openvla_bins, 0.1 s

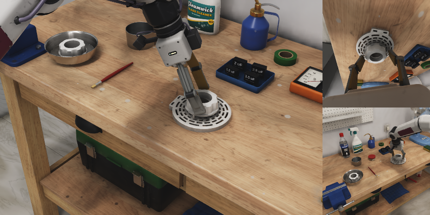R 91 -27 1098, 40 77 50, 16 -59 79, 85. Camera 685, 0 -80 -60

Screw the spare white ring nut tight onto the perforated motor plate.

128 129 128 128 121 123 151
